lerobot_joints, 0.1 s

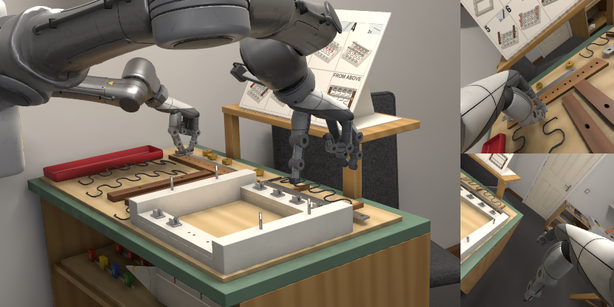R joints 55 103 -61 121 -107 48 -133, 504 -395 236, 0 0 -100, 100 -1 0, 104, tips 9 -10 133, 26 112 135, 7 113 135, -11 43 72. L joints 43 60 -55 95 40 -52 53, 729 365 85, 4 0 -100, -100 1 -4, 4, tips 16 -36 134, 18 -62 135, 7 -49 67, -11 -46 60. Torso joints 750. Base. Camera -300 -1278 592, 56 79 -26, 81 -59 -5
{"right_j1.pos": 54.9, "right_j2.pos": 103.0, "right_j3.pos": -60.7, "right_j4.pos": 121.4, "right_j5.pos": -107.4, "right_j6.pos": 47.7, "right_j7.pos": -133.5, "right_grip.pos": 100, "right_thumb_x.pos": 8.7, "right_thumb_y.pos": -10.1, "right_thumb_z.pos": 133.0, "right_index_x.pos": 25.9, "right_index_y.pos": 112.2, "right_index_z.pos": 134.9, "right_middle_x.pos": 6.5, "right_middle_y.pos": 112.7, "right_middle_z.pos": 135.3, "right_ring_x.pos": -11.0, "right_ring_y.pos": 43.1, "right_ring_z.pos": 71.6, "left_j1.pos": 43.1, "left_j2.pos": 60.2, "left_j3.pos": -55.4, "left_j4.pos": 94.8, "left_j5.pos": 39.8, "left_j6.pos": -51.9, "left_j7.pos": 52.9, "left_grip.pos": 3, "left_thumb_x.pos": 16.1, "left_thumb_y.pos": -35.6, "left_thumb_z.pos": 133.9, "left_index_x.pos": 17.6, "left_index_y.pos": -61.9, "left_index_z.pos": 135.1, "left_middle_x.pos": 7.3, "left_middle_y.pos": -48.9, "left_middle_z.pos": 67.5, "left_ring_x.pos": -10.8, "left_ring_y.pos": -46.1, "left_ring_z.pos": 59.9, "t1.pos": 750.0, "forward.pos": 0.0, "left.pos": 0.0, "turn_left.pos": 0.0}

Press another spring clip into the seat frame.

{"right_j1.pos": 54.8, "right_j2.pos": 103.0, "right_j3.pos": -60.7, "right_j4.pos": 121.5, "right_j5.pos": -107.6, "right_j6.pos": 47.6, "right_j7.pos": -133.4, "right_grip.pos": 100, "right_thumb_x.pos": 8.8, "right_thumb_y.pos": -9.9, "right_thumb_z.pos": 133.1, "right_index_x.pos": 25.9, "right_index_y.pos": 112.2, "right_index_z.pos": 134.9, "right_middle_x.pos": 6.5, "right_middle_y.pos": 112.7, "right_middle_z.pos": 135.4, "right_ring_x.pos": -10.8, "right_ring_y.pos": 43.1, "right_ring_z.pos": 72.3, "left_j1.pos": 41.3, "left_j2.pos": 59.3, "left_j3.pos": -55.0, "left_j4.pos": 103.5, "left_j5.pos": 34.7, "left_j6.pos": -58.4, "left_j7.pos": 59.6, "left_grip.pos": 0, "left_thumb_x.pos": 17.0, "left_thumb_y.pos": -46.2, "left_thumb_z.pos": 130.9, "left_index_x.pos": 19.2, "left_index_y.pos": -51.2, "left_index_z.pos": 131.2, "left_middle_x.pos": 7.3, "left_middle_y.pos": -48.8, "left_middle_z.pos": 67.4, "left_ring_x.pos": -10.8, "left_ring_y.pos": -45.7, "left_ring_z.pos": 60.7, "t1.pos": 750.5, "forward.pos": 0.1, "left.pos": 0.1, "turn_left.pos": 0.0}
